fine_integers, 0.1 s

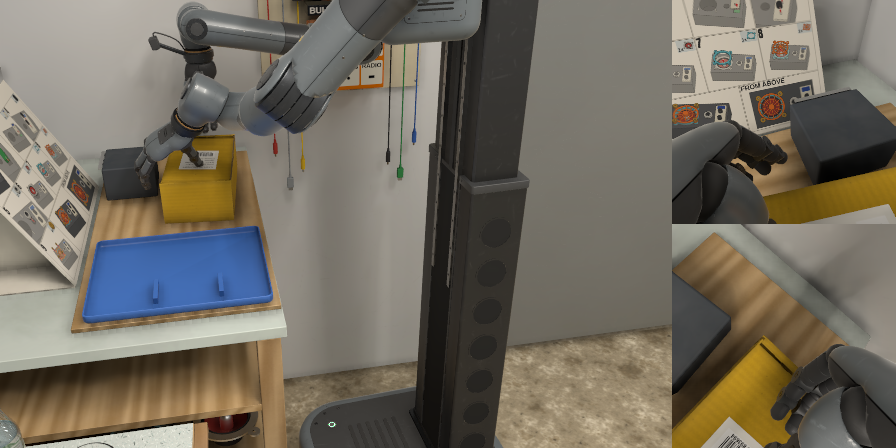R 373 -379 948, 2 63 -78, -7 -78 -63, 18, tips 17 31 123, 25 66 124, 6 63 125, -14 63 121. L 440 -272 906, -18 -49 -85, -98 5 18, 93, tips 8 4 123, 29 -105 124, 6 -107 125, -18 -107 121. Base. Camera 449 1132 1490, -22 -85 -47, -97 25 -1
37291,-37945,94849,-24622,933,-17,1783,1699,3060,12344,2529,6637,12428,560,6349,12462,-1401,6308,12102,43988,-27203,90580,18562,-18550,3106,9344,801,389,12336,2893,-10474,12393,560,-10735,12464,-1801,-10723,12092,0,0,0

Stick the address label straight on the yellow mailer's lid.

37156,-40813,96226,-23689,679,-303,1613,1703,3071,12344,2539,6330,12481,560,6293,12467,-1437,6294,12100,43996,-28533,90362,18528,-18632,3175,9463,801,589,12336,2923,-10556,12374,560,-10635,12462,-1791,-10706,12097,1,0,3
